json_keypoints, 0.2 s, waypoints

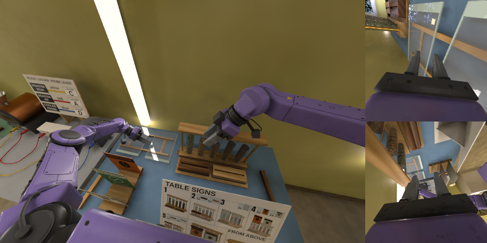R 411 -24 1092, -11 50 -86, -99 -3 12, 40. L 527 330 793, -1 -83 -56, 1 56 -83, 32. Base. Camera 128 16 1474, 67 14 -73, 20 -98 0
{"right": {"points": [424.3, -84.2, 1194.6, 440.4, -23.0, 1088.3, 381.1, -24.5, 1095.3]}, "left": {"points": [528.4, 429.3, 860.8, 527.3, 344.6, 772.0, 526.8, 315.5, 814.8]}, "base": [0.0, 0.0, 0.000]}

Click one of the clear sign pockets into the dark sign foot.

{"right": {"points": [423.5, -84.4, 1194.7, 440.5, -23.0, 1088.7, 381.1, -24.8, 1095.0]}, "left": {"points": [527.9, 416.9, 847.5, 525.7, 332.1, 758.9, 525.7, 303.1, 801.6]}, "base": [-0.1, 0.0, -0.001]}
